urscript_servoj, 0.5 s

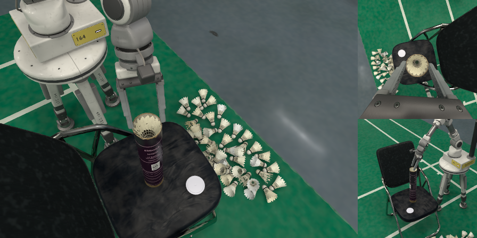R joints 8 26 21 95 153 -45 48, 587 30 819, 33 -13 -94, -37 -93 0, 61. Torso joints 58. Camera 844 -98 1280, -40 35 -85, 60 80 5
servoj([0.1474, 0.4477, 0.3601, 1.6668, 2.6642, -0.7901, 0.8340])
rq_move(60)
set_torso([0.058])

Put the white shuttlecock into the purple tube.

servoj([0.3319, 0.6151, 0.6201, 1.4340, 2.6888, -1.1101, 0.7499])
rq_move(215)
